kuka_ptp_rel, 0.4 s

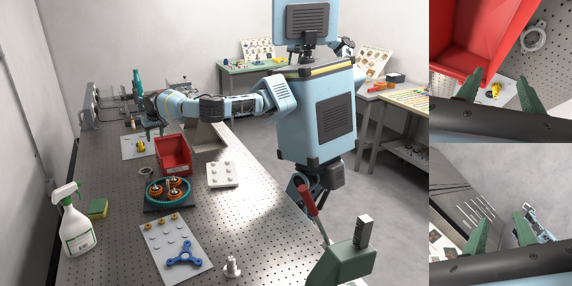R joints 130 54 -78 118 -69 108 112, 367 -250 366, 19 -1 -98, -69 -72 -12, 41. L joints 61 104 -54 83 -73 71 -22, 331 704 177, 29 -2 -96, 3 100 -1, 56. Torso joints 495. Base. Camera -991 1171 833, 76 -46 -46, -54 -84 -5

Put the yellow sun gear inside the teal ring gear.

R: PTP_REL {A1 0.01, A2 0.06, A3 0.02, A4 0.05, A5 0.02, A6 0.00, A7 0.00}
L: PTP_REL {A1 1.49, A2 -18.28, A3 12.48, A4 -12.25, A5 -17.98, A6 4.49, A7 11.29}
